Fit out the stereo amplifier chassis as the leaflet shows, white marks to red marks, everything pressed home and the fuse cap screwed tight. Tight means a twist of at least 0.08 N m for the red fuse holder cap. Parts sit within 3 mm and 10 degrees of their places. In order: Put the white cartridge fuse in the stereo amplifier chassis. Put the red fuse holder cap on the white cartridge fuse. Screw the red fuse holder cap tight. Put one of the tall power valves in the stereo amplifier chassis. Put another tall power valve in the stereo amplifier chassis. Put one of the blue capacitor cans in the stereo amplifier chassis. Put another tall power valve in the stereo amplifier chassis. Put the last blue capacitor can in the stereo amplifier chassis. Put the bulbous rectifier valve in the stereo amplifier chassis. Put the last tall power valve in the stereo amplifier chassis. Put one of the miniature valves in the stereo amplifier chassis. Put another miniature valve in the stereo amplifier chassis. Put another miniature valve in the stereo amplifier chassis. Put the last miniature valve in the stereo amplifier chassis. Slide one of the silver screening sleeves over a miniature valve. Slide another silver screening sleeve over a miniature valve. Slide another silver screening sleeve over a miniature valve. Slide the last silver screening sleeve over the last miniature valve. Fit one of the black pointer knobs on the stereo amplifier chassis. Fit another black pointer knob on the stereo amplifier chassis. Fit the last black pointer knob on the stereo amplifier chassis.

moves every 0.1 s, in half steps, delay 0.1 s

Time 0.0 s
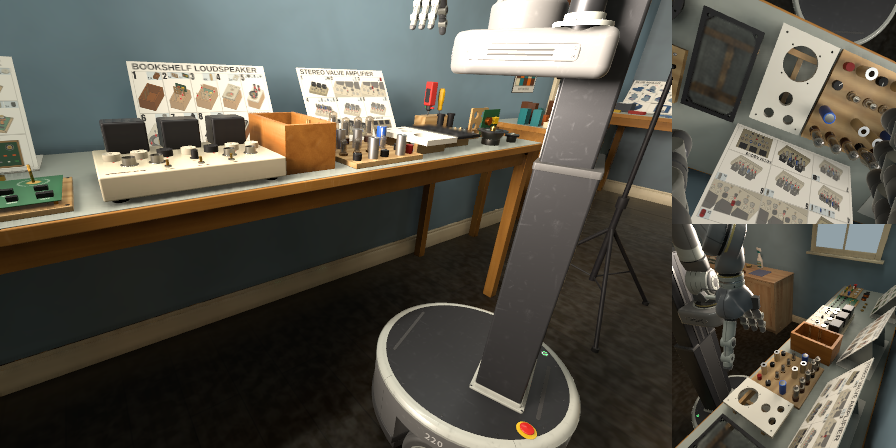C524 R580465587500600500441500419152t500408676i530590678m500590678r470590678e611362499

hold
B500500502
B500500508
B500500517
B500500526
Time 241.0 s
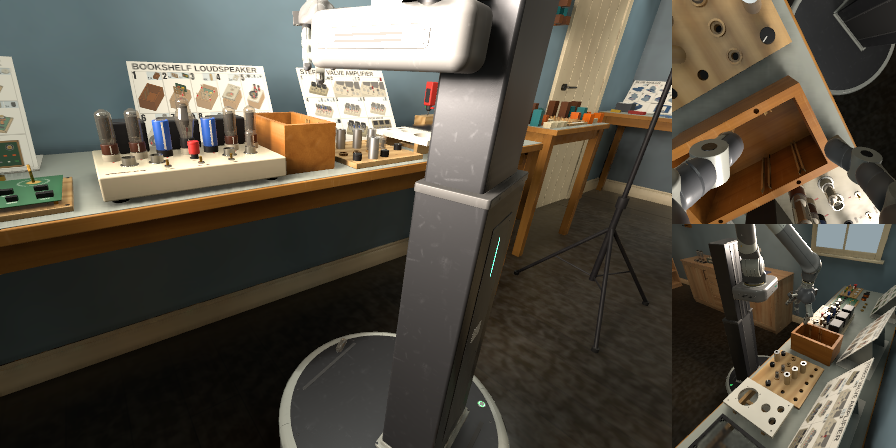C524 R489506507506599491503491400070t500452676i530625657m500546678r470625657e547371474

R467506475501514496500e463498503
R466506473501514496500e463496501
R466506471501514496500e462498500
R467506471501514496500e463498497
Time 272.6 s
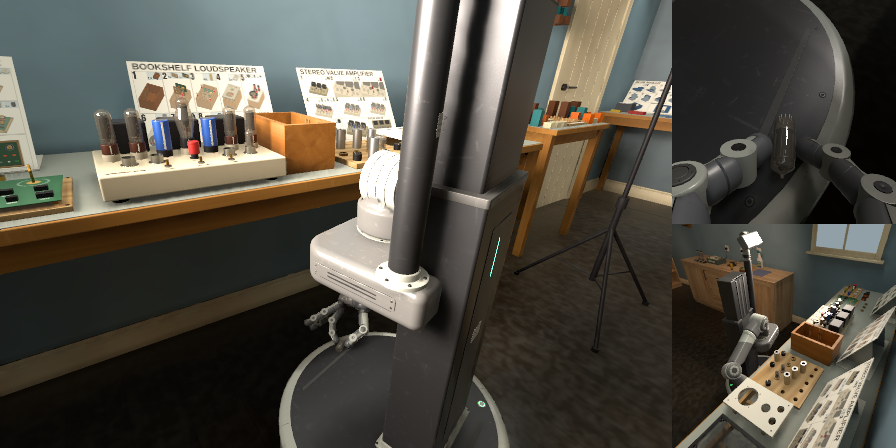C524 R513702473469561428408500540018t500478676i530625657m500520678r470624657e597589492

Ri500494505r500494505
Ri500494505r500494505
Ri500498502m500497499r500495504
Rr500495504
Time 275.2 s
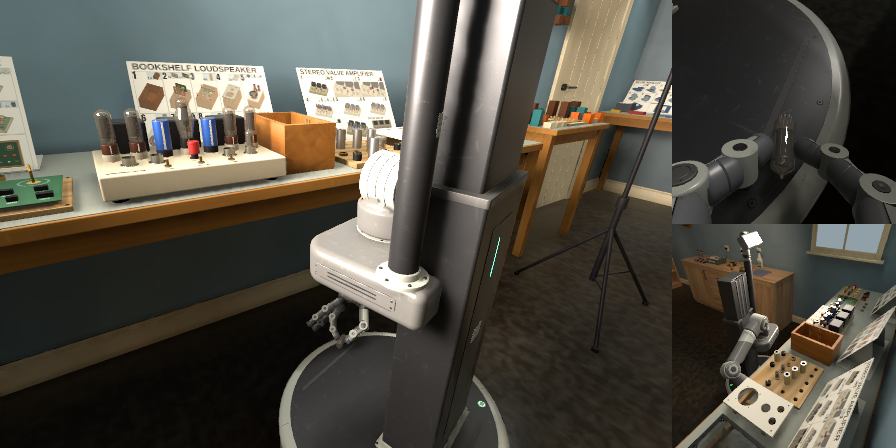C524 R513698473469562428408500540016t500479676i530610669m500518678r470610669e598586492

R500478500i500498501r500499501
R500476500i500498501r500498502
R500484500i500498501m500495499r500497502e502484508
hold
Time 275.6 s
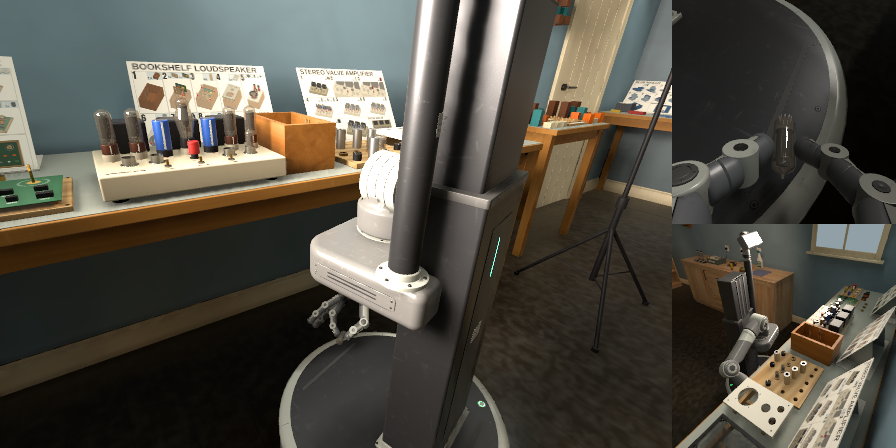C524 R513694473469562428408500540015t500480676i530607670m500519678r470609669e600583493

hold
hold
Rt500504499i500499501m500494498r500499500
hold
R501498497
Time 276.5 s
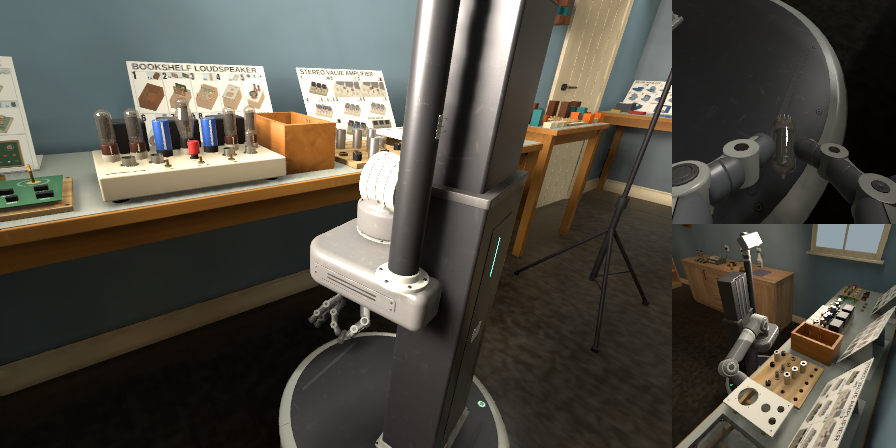C524 R514693473468562429409500541015t500480676i530606671m500519678r470605671e600580493

R514494491506502498500e510474499
R516492491505504496500e509468501
R518492490505506496500e509462501
R520492489506506498500e507460502
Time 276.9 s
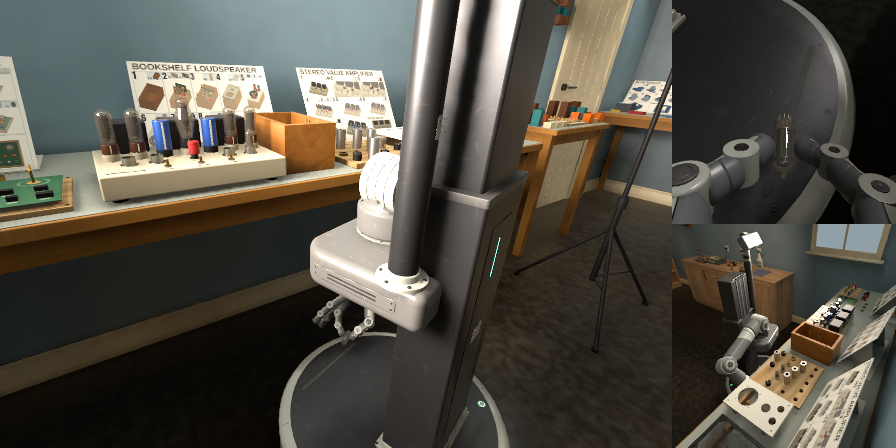C524 R518691471468566432410501543015t500480676i530606671m500519678r470605671e602574494

R522492489506506498500e507456502
R524490490507508496500e505452503
R526488490507508496500e503448503
R529488491507510496500e504444501
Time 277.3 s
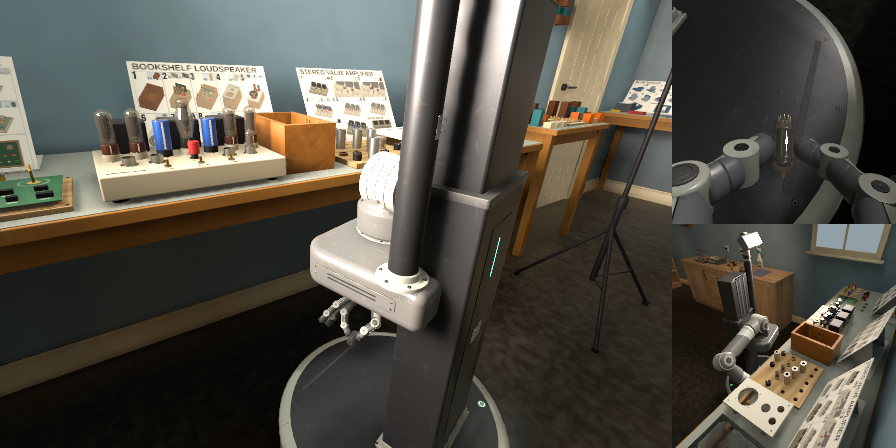C524 R523689468466570437412500548015t500480676i530606671m500519678r470605671e604564494

R531488492509512495500
R534488493509514495500e500436500
R536486495510516493500e485428511
R540486500510518493500e485428507
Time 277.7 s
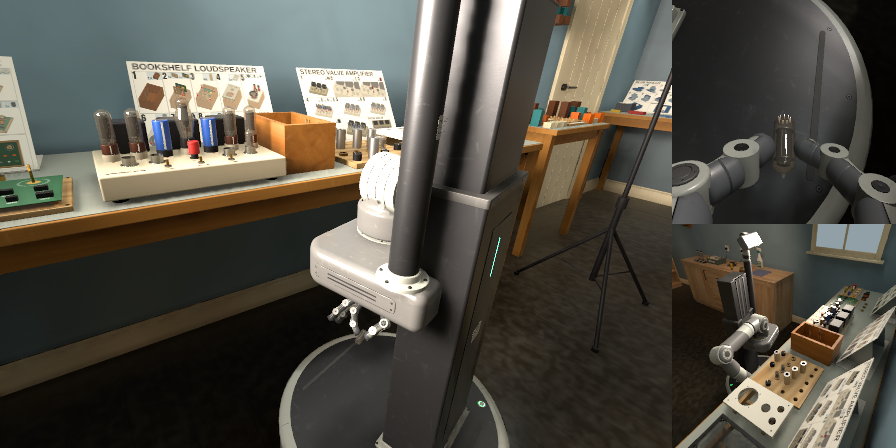C524 R530687467463575446417500556015t500480676i530606671m500519678r470605671e604552494

R544484500512522492500e494432494
R548484506511524490500e493432492
R551484509511526488500e496438487
R553484514511528488500e498442482
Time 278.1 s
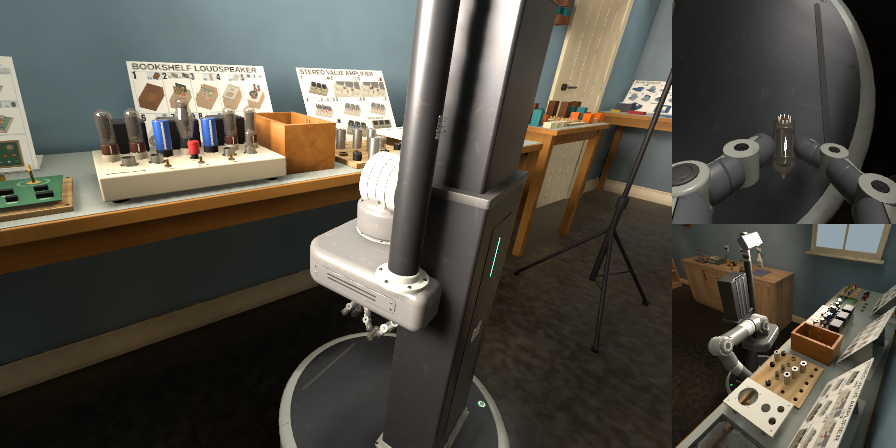C524 R540684468461582459428500570015t500480676i530606671m500519678r470605671e602536494

R555484516511528488500e500446479
R556484518510528486500e504452473
R559484521510530484500e505452471
R562482524508530485500e505454469
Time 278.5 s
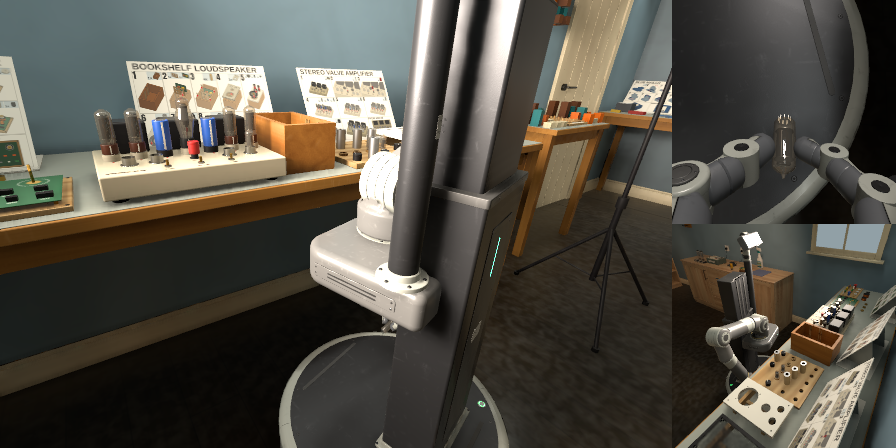C524 R552680473462589475445500584015t500480676i530606671m500519678r470605671e602524489

R567480527508530485500e504456467
R569478530508532485500e500456468
R571476530506532486500e495456472
R573474531505532484500e490456476
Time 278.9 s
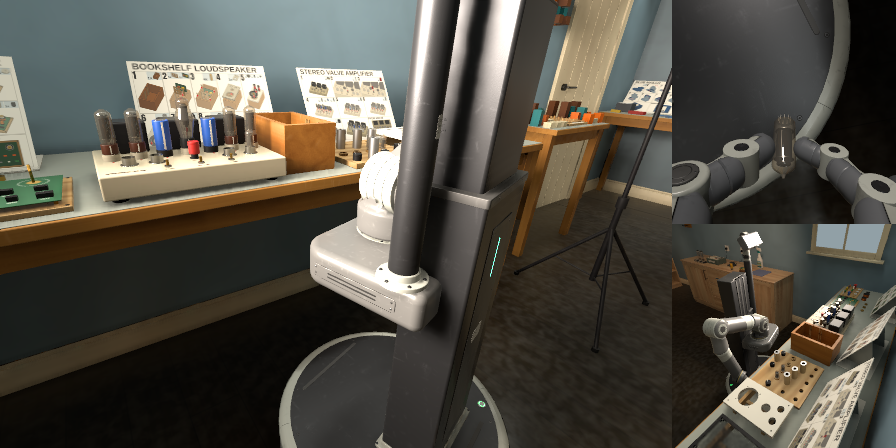C524 R567676479468594489467500595015t500480676i530606671m500519678r470605671e603514482

R577470532505532484500e484456482
R581466531503530484500
R586462533501530483500
R590456532499532484500e458454505
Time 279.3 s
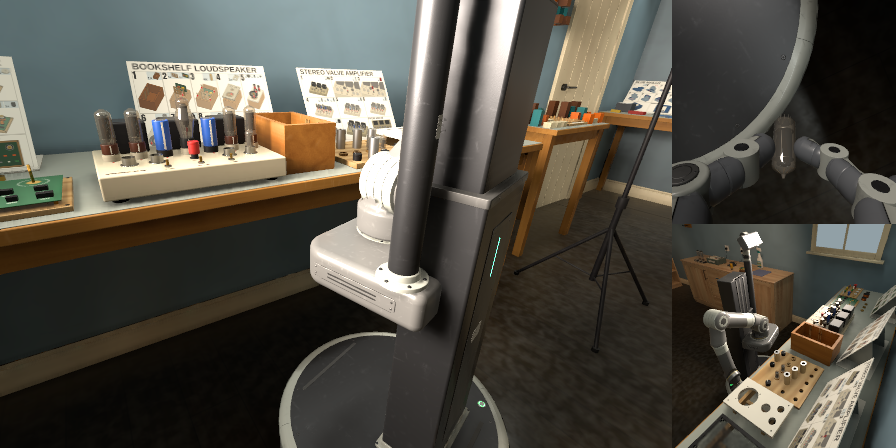C524 R585669487478598498491500600015t500480676i530606671m500519678r470605671e600504477

R589452530499532484500e448456515
R580454527500526485500e449464518
R567458520498520488500e456472518
R557462515499518490500e459478517
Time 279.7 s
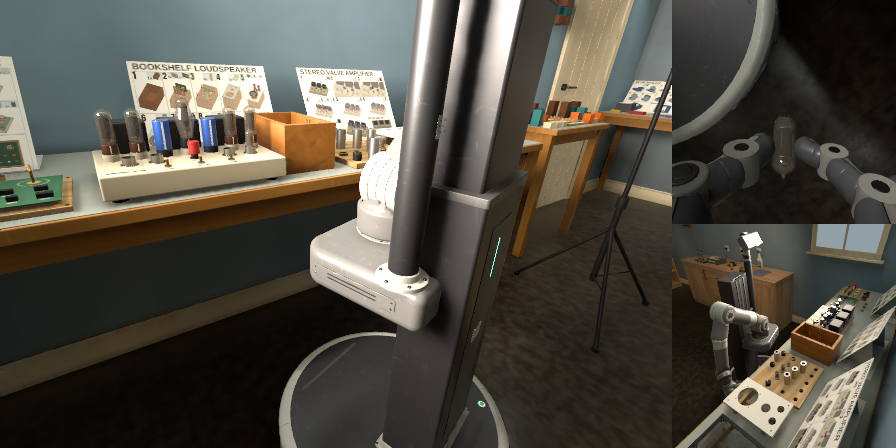C524 R604659493489599501513500599015t500480676i530606671m500519678r470605671e590495479

R550466511499516492500e464484518
R543470509498514492500e466488517
R538472507498512492500e471492515
R533476504498510494500e475492512
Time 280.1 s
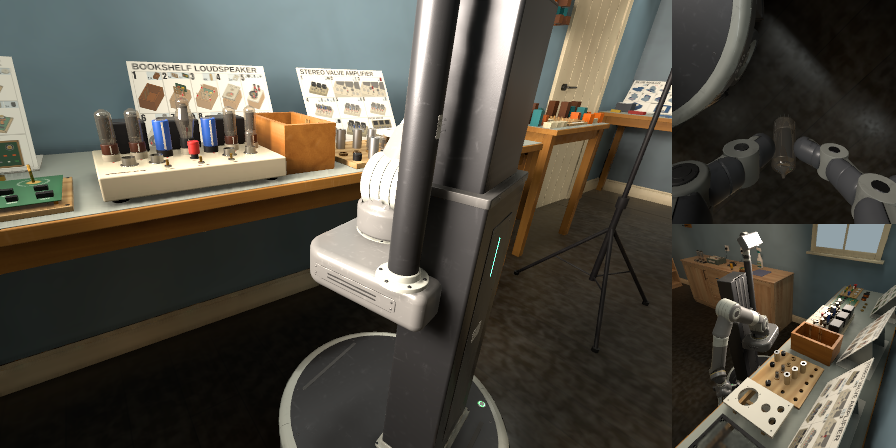C524 R614652496496600501525500597015t500480676i530606671m500519678r470605671e582491482

R528478503499508496500e478494511
R524482503499506496500
R520484502499504496500
R515488501499504496500
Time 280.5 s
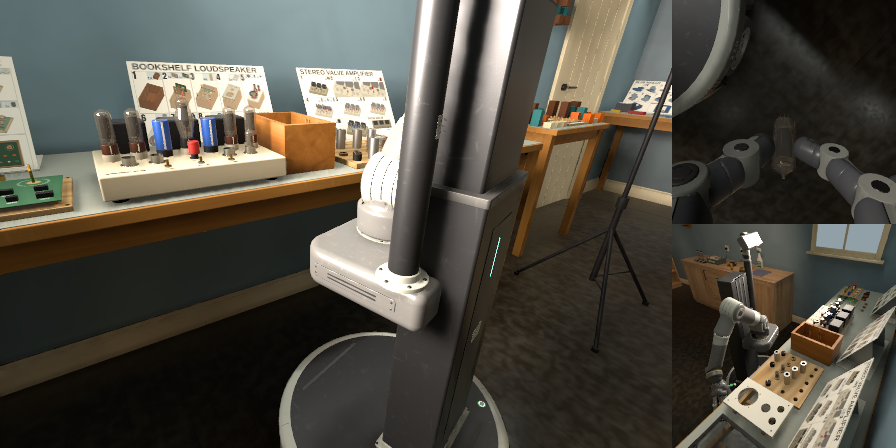C524 R620647496499600501530500595015t500480676i530606671m500519678r470605671e578490484

R511492501499504498500
R506494500
hold
hold
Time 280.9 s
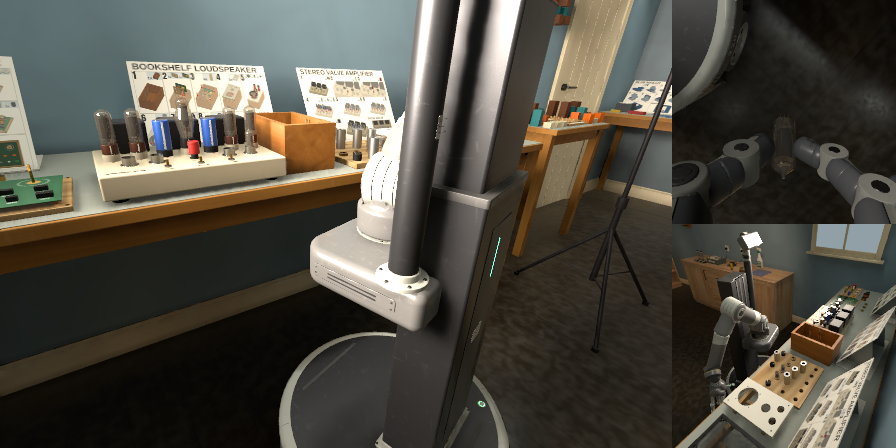C524 R622645496500600500532500595015t500480676i530606671m500519678r470605671e576489485

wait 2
R500496500
R500488500e496490506
R500480500e496482508
R500476500e501476504
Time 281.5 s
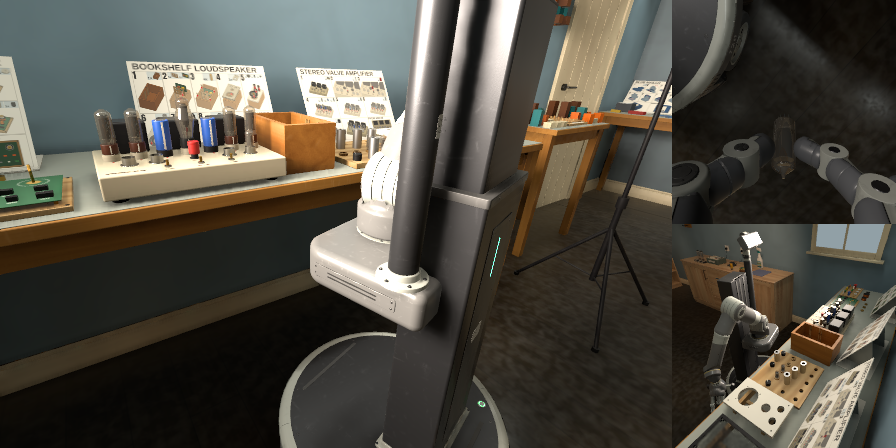C524 R622644497500600500532500595015t500480676i530606671m500519678r470605671e576488485

R500472500e502470499
R500464500e500464500
R500458500e498458501
R500452500e497454499
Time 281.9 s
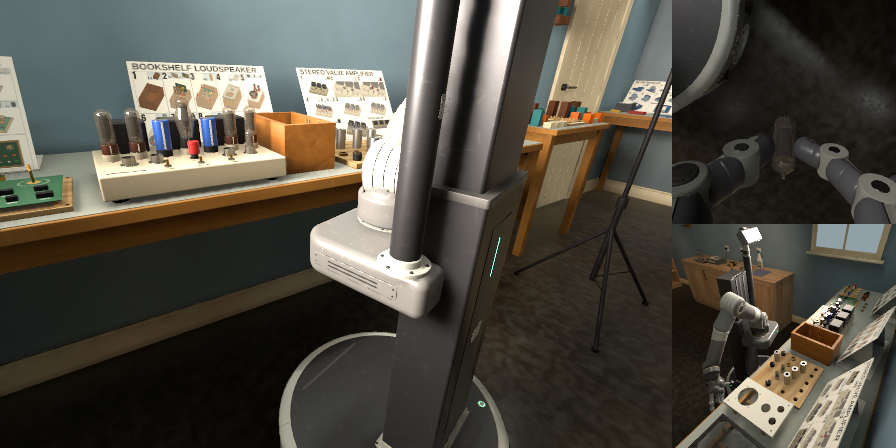C524 R622637497500600500532500595015t500480676i530606671m500519678r470605671e576482485

R500448500e495452497
R500452500e495454497
R500458500e498460501
R500458500e498458501
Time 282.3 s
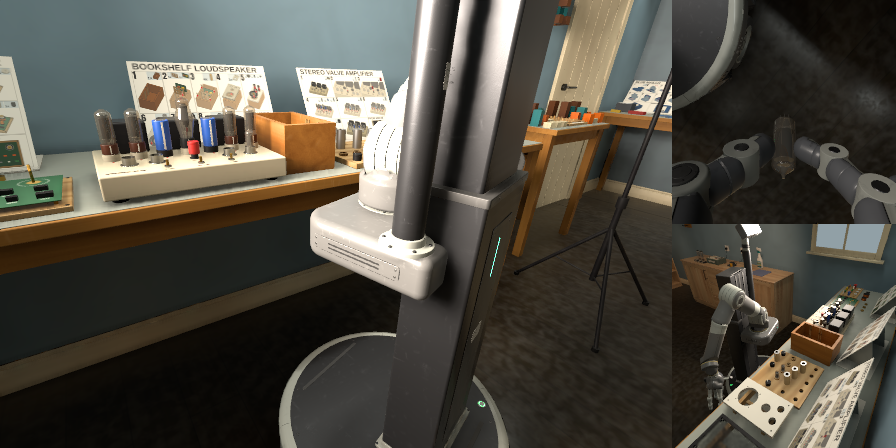C524 R622627497500600500532500595015t500480676i530606671m500519678r470605671e575471485

R500458500t500503499m500493497e500458500
R500458500e500458500
R500458500e500458500
R500460500e501460502
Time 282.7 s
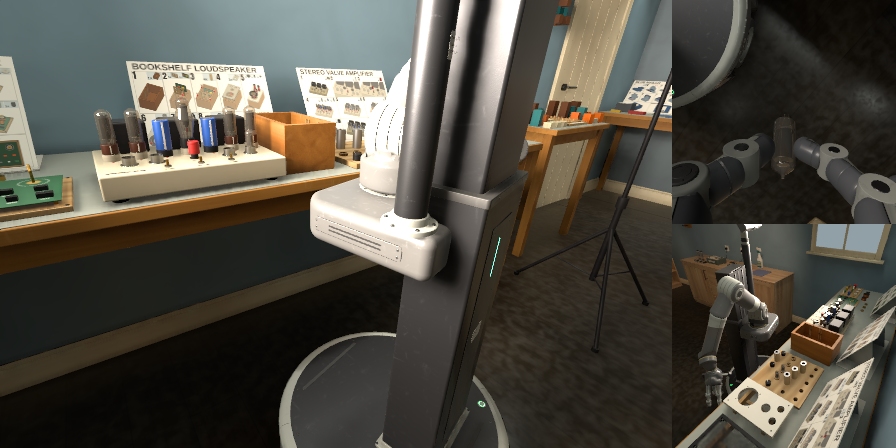C524 R622617497500600500532500595015t500480676i530606671m500518678r470605671e575462485

R500460500e500460500
R500460500e500460500
R500458500e500458500
R500460500e500458500
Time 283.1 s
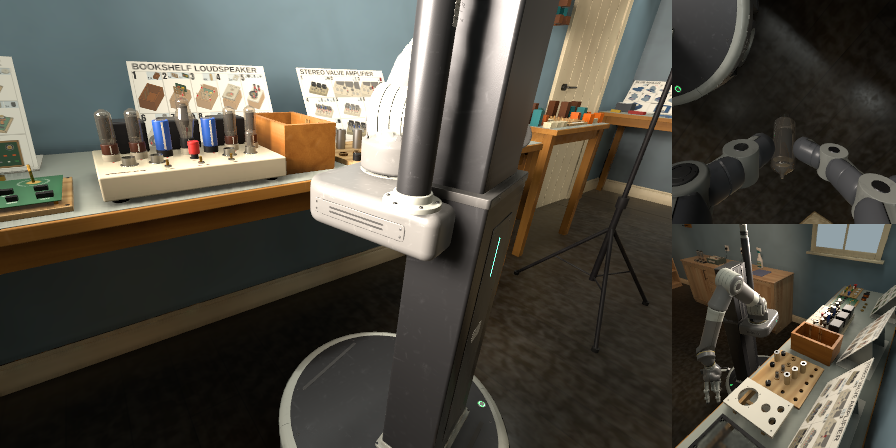C524 R622608497500600500532500595015t500480676i530606671m500518678r470605671e575453485

R500460500e500460500
R500462500e500462500
R500460500e500462500
R500460500e500460500
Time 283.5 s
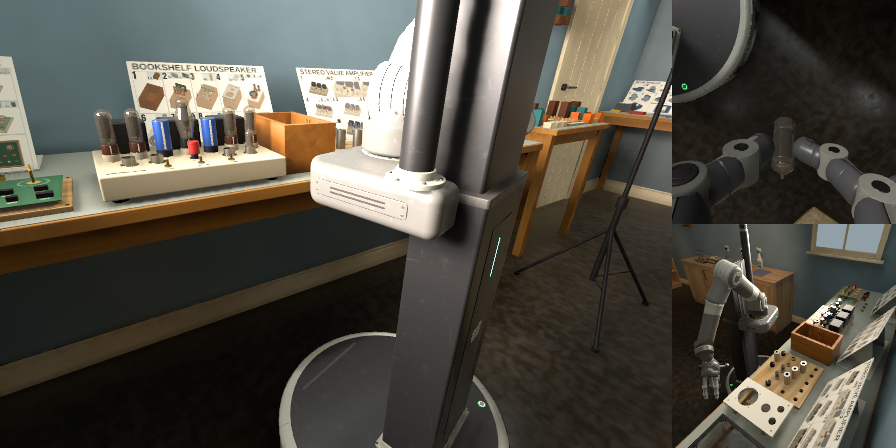C524 R622599497500600500532500595015t500480676i530606671m500518678r470605671e575444485

R500460500e501460502
R500458500e500458500
R500458500e500458500
R500458500e500458500
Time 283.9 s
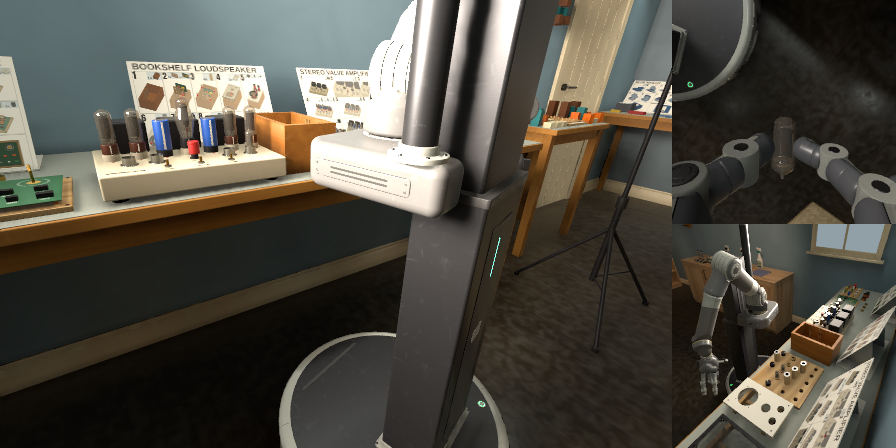C524 R622590497500600500532500595015t500480676i530606671m500518678r470605671e575435485

R500460500e500460500
R500460500e500460500
R499458498e500458500
R500456500e500458500
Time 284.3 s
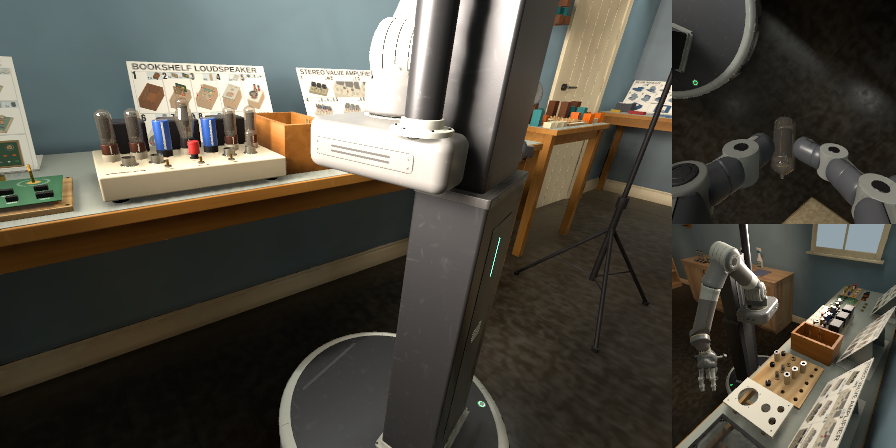C524 R622581497500600500532500595015t500480676i530606671m500518678r470605671e575426485

R500460500e501460502
R500462500e501460502
R500460500e500460500
R500460500e499460498
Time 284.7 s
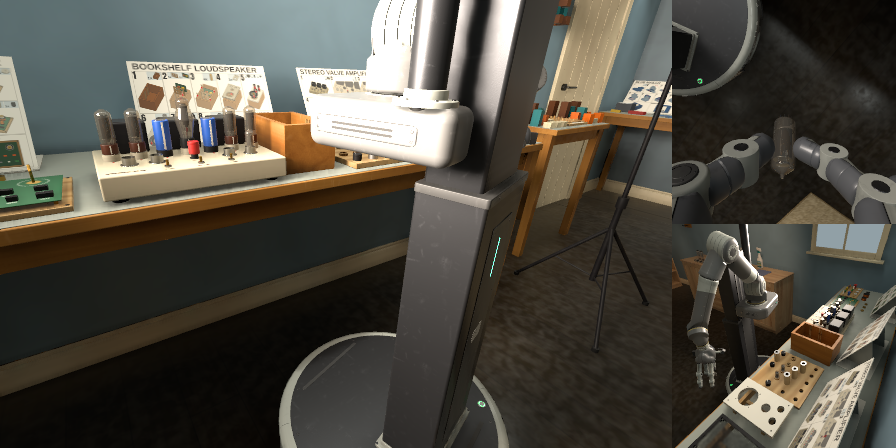C524 R622572497500600500532500595015t500480676i530606671m500518678r470605671e575417485

R500460500e499460498
R500462500e500462500
R500464500e501462502
R500460500e498460501
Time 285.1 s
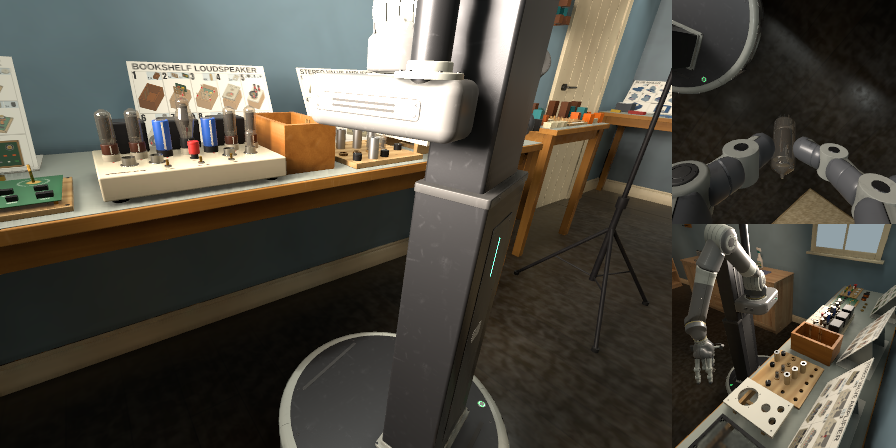C524 R623564497500600500532500595015t500480676i530606671m500518678r470605671e575409485

R500460500e498460501
R500460500e500460500
R500460500e500460500
R500460500e500460500
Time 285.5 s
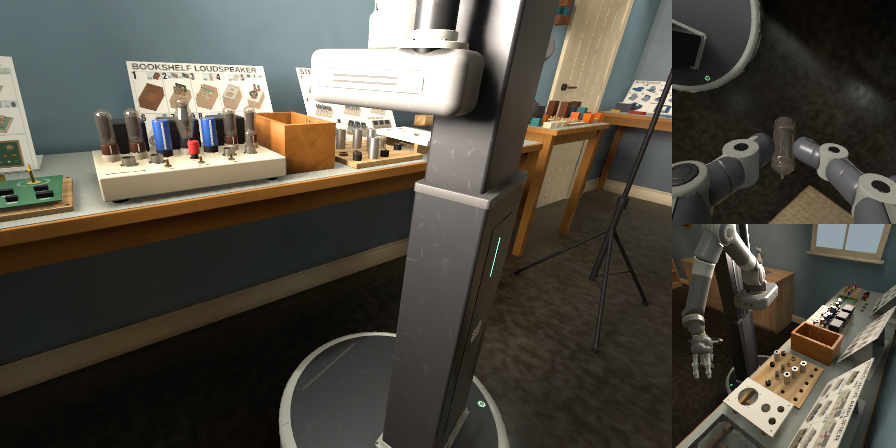C524 R622555497500600500532500595015t500480676i530606671m500518678r470605671e575400485

R498464501e503462501
R500472500e508466504
R500478500e507474502
R499484498e503484501
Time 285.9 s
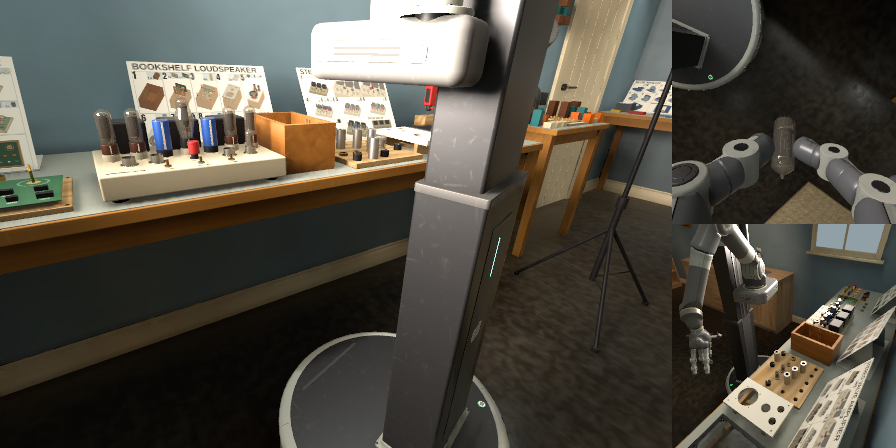C524 R622547497500600500532500595015t500480676i530606671m500518678r470605671e575392485

R499490498e498492501
Re497496499
hold
hold
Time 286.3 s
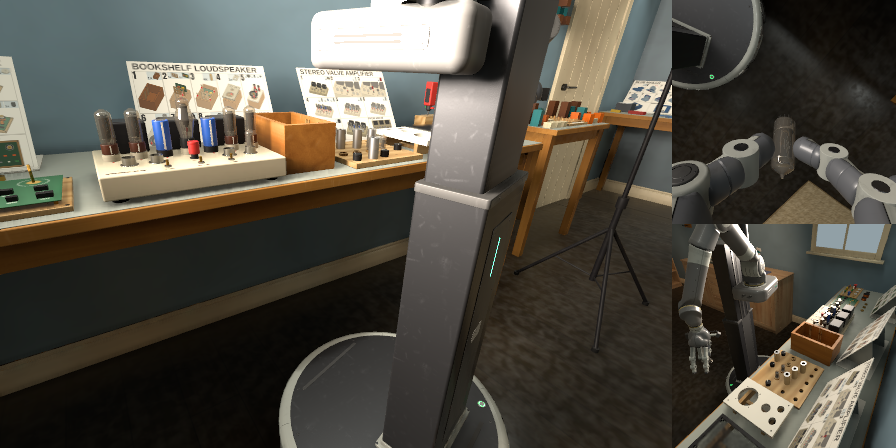C524 R622545497500600500532500595015t500480676i530606671m500518678r470605671e576390485

hold
R485478511500496500500
R470454524500490500500
R450430539499486498500
R434418549498482501500
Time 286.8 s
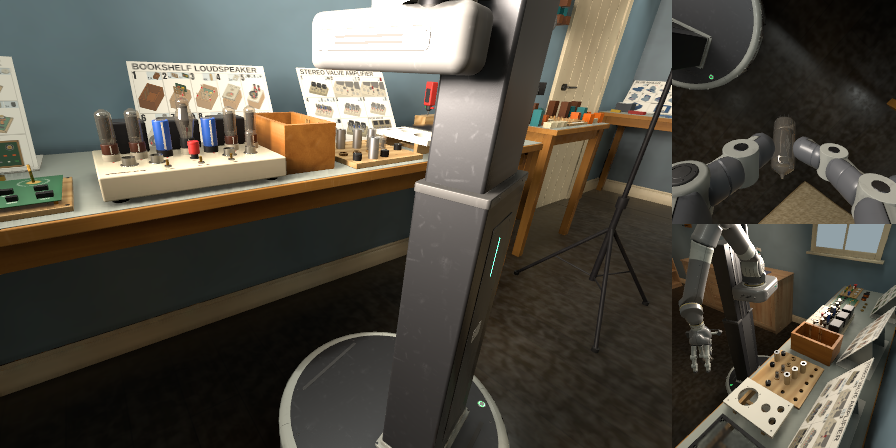C524 R619540499500600501529500596015t500480676i530606671m500518678r470605671e571386484

R423416554498476501500
R415424555498474501500
R404434554498472501500
R394446555498470501500
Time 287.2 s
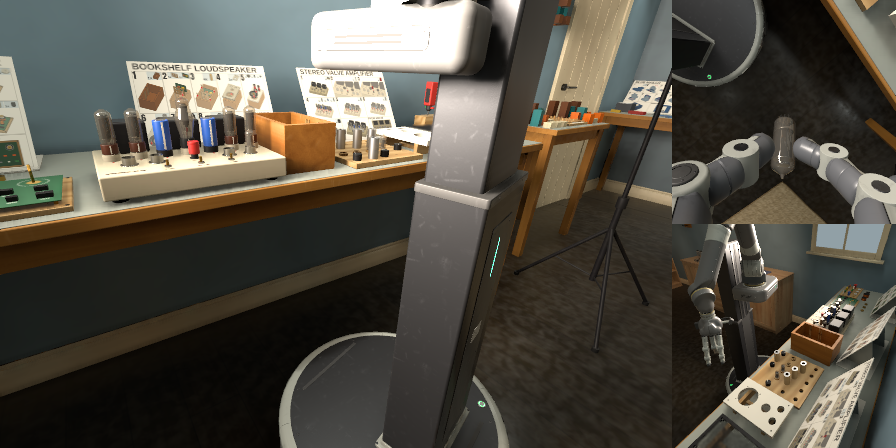C524 R603523510500600500513500599015t500480676i530606671m500518678r470605671e552375479

R389456553498470501500
R385464547499468503500
R379472543501468502500
R378476537500468500500
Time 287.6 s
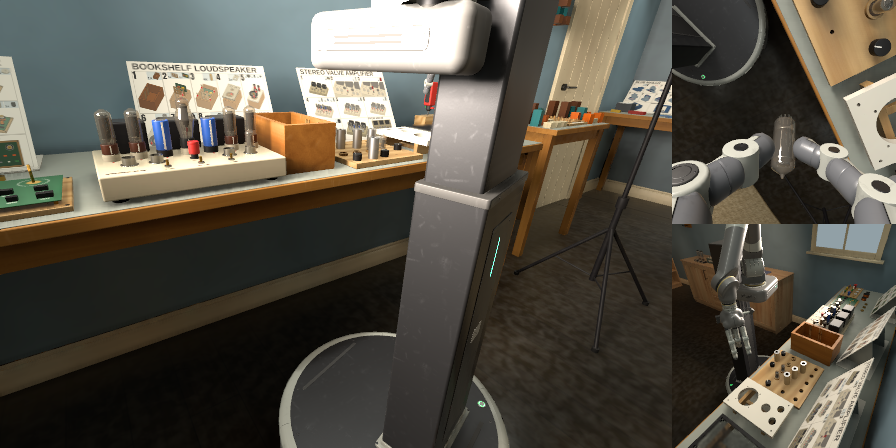C524 R582514520501600500493500600015t500480676i530606671m500518678r470605671e538369471

R376480532498468501500t500504499m500495499
R374482526499466503500
R372486520501466502500
R373488511501466502500
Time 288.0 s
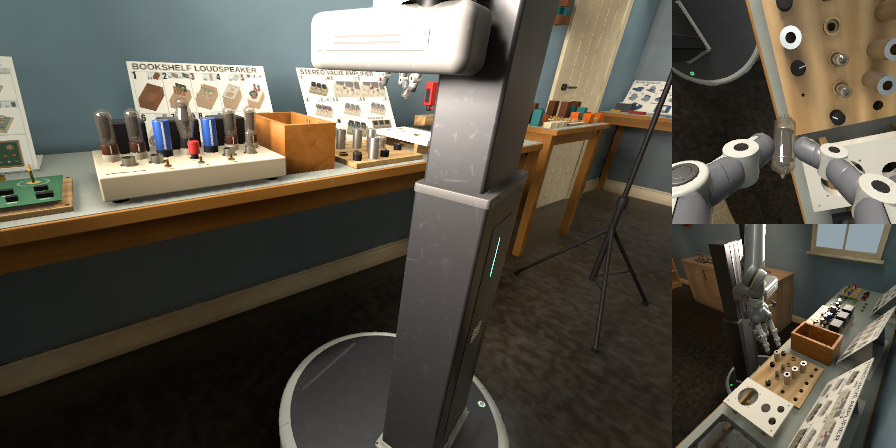C524 R551508528501600499465501594015t500480676i530606671m500518678r470605671e529366465

R373490503501466502500
R371492497503468501500
R370494489504468501500
R370496481505466503500
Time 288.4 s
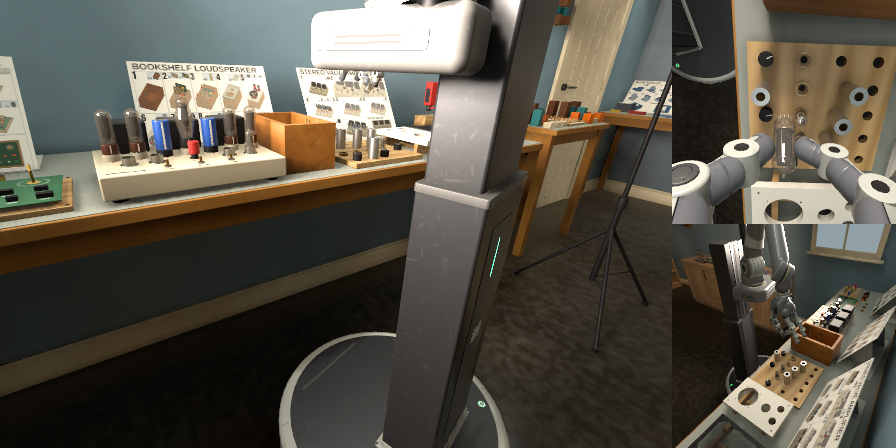C524 R523506529501600501442500581015t500480676i530606671m500519678r470605671e522365461

R374498473505466503500
R378500466507466502500
R377500458509466501500
R380500453511468501500
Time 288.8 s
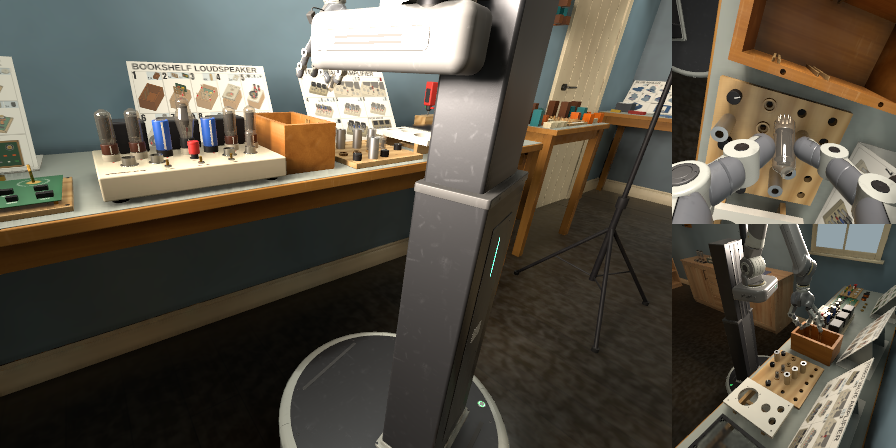C524 R495506523500600505423497564015t500480676i530606671m500519678r470605671e517364456

R382502446511468501500
R386504440513468500500m500493498
R391504434515468501500
R393504427517468501500
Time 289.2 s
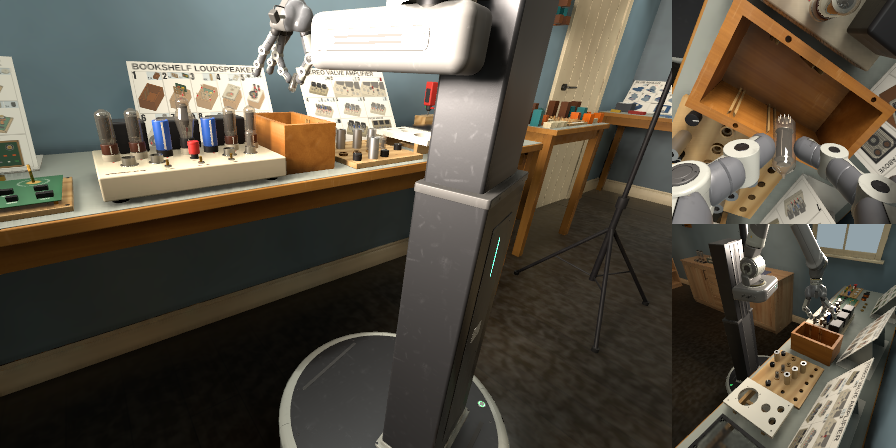C524 R469506511498599513410493542015t500480676i530606671m500518678r470605671e510364450

R398506424516470499500
R403508422518472498500
R410510422518474498500
R417510419516476499500
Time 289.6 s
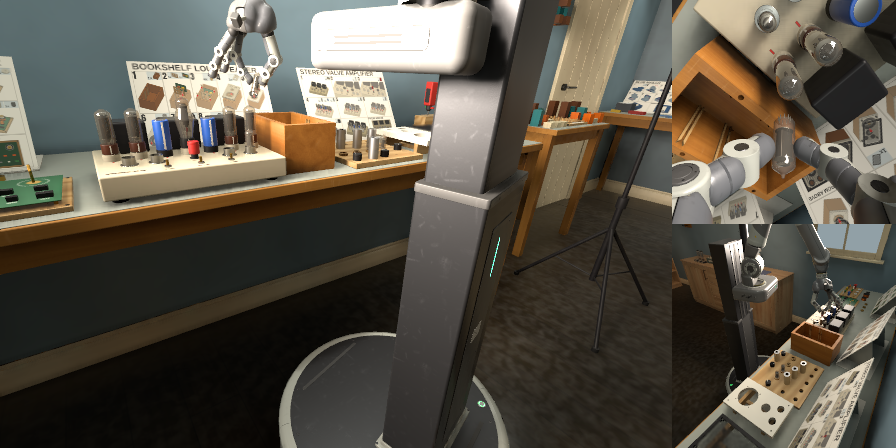C524 R446507495495597525402490519015t500480676i530606671m500518678r470605671e502364442

R421512416516480497500
R423516409516480497500
R422518401518480496500
R425518396518482496500
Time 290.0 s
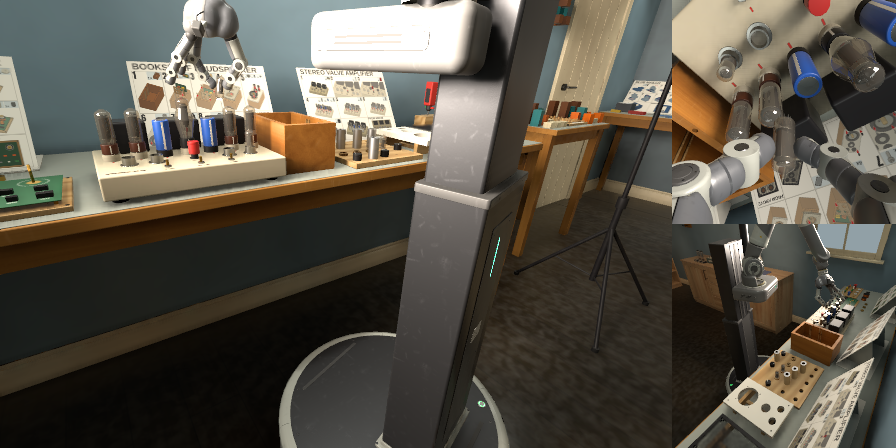C524 R430510479492593535401490504015t500480676i530606671m500518678r470605671e491368432

R427520395518484496500
R427520395518484496500
R424522394520484496500
R424524394520484496500
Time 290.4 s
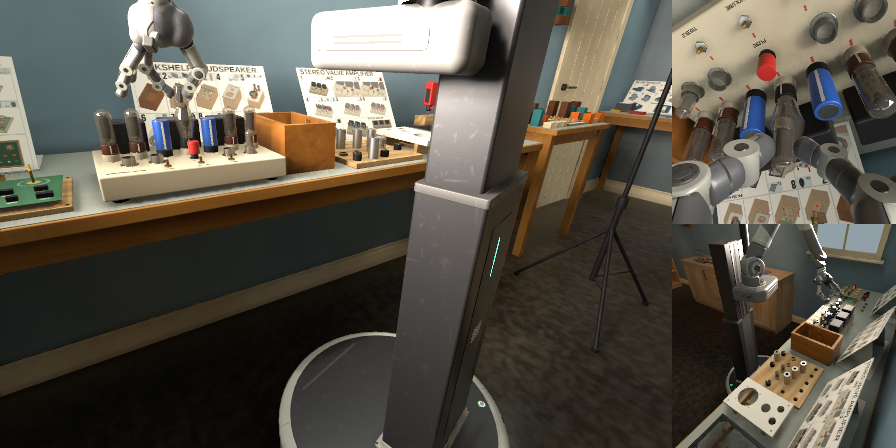C524 R412514453490588547401495488015t500480676i530606671m500518678r470605671e479375417

R431530409516484497500
R443542434513488496500
R455552466510492497500
R465558490504494499500
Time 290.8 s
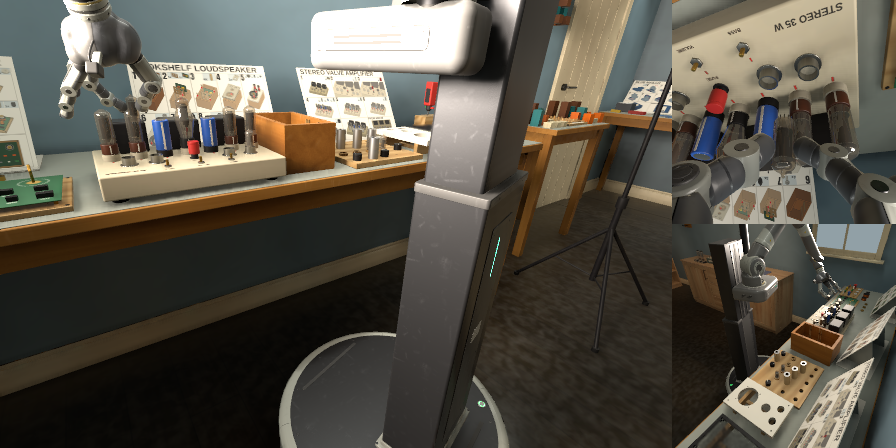C524 R397521434488581557403501478015t500480676i530606671m500518678r470605671e468388402

R477556507503496501500
R487550517
R492534515
R499516509
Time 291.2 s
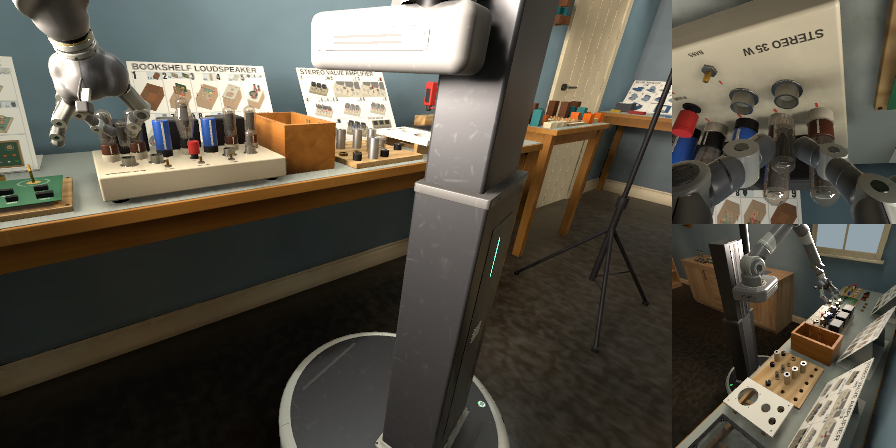C524 R392532433487579559403502475015t500480676i530606671m500518678r470605671e459399398

R501502502
hold
hold
hold
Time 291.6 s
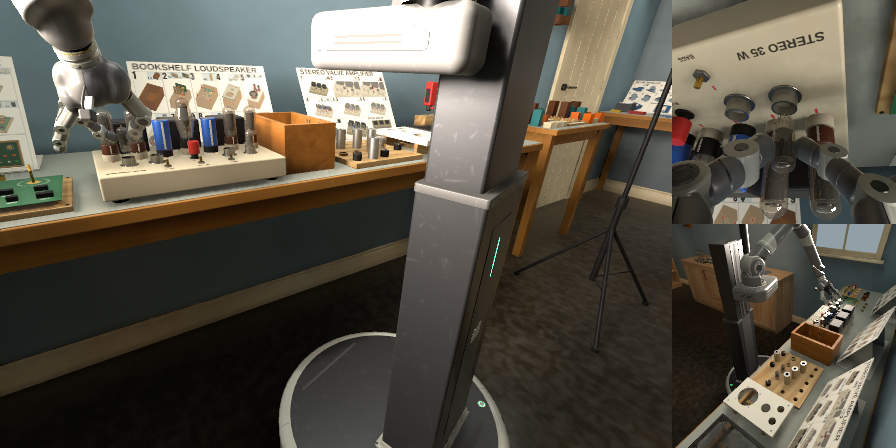C524 R391536434486580559403502475015t500480676i530606671m500518678r470605671e459401398

R503506501499500503500
R504512501497500505500
R504512499
R500508500
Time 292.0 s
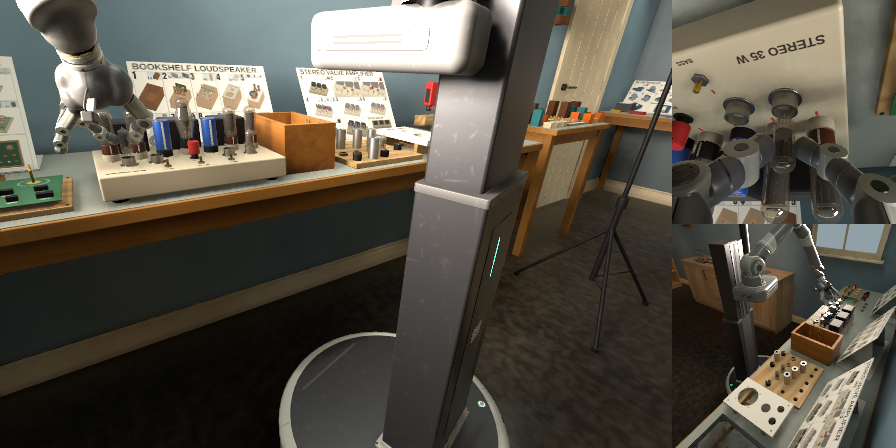C524 R391537435485580558403500475015t500480676i530606671m500518678r470605671e459401398

R500506500
R500506500
R500508500
R500508500
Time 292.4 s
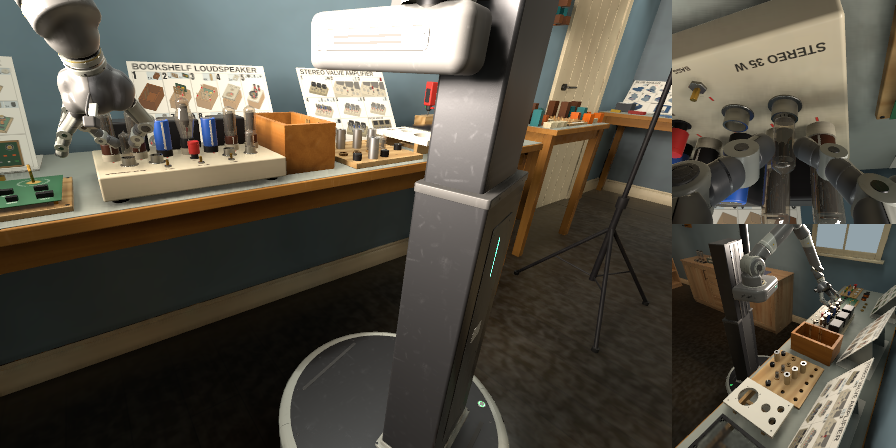C524 R391539434484580558403499475015t500480676i530606671m500518678r470605671e458402397

hold
Rt500499501i500516489m500503501r500516489
Rt500498501
Ri500515489
